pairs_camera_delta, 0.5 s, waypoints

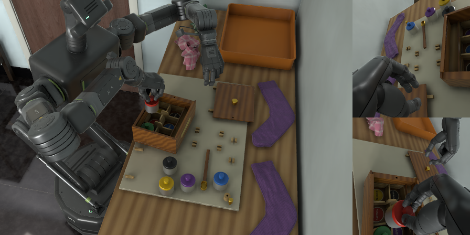R -88 -72 1246, 0 67 74, 80 -45 40, 9, tips 15 34 124, 24 58 125, 6 58 125, -10 43 56, -22 42 51. L 116 -144 1347, 0 66 75, -23 -73 65, 16, tips 15 -32 124, 24 -63 125, 6 -62 125, -10 -40 66, -21 -39 59. Camera 1074, 0 -66 -75

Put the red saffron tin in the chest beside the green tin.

R: position x=+2 y=-1 z=+33 rotation rx=+0.5 ry=-1.4 rz=-1.4 grip=-9 thumb thumb_x=+1 thumb_y=+14 thumb_z=-5 index index_x=-2 index_y=-8 index_z=-3 middle middle_x=+0 middle_y=-6 middle_z=-3 ring ring_x=+0 ring_y=+0 ring_z=+0 little little_x=+0 little_y=+0 little_z=+0 | L: position x=+0 y=+0 z=-1 grip=+1 thumb thumb_x=+0 thumb_y=-1 thumb_z=+0 index index_x=+0 index_y=-1 index_z=+0 middle middle_x=+0 middle_y=+0 middle_z=+0 ring ring_x=+0 ring_y=+0 ring_z=-1 little little_x=+0 little_y=+0 little_z=+0
